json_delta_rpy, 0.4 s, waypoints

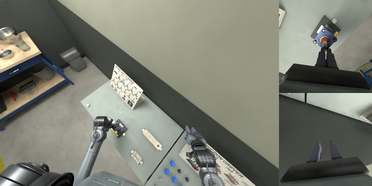R 363 -300 314, 71 0 -71, 0 100 -1, 30. L 248 275 171, 0 0 -100, -100 5 0, 9. Base. Head 15 64. Camera 220 16 992, 42 11 -90, 26 -97 0

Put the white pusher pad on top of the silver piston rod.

{"right": {"position": {"x": 0.1, "y": 0.0, "z": 0.0}}, "left": {"position": {"x": 2.2, "y": -0.9, "z": 0.0}, "rotation": {"roll": 0.0, "pitch": 0.0, "yaw": -25.0}, "grip": 0.00}, "base": {"forward": -0.1, "left": -0.1, "turn_left": 0.0}, "head": {"pan": 0.1, "tilt": 0.0}}
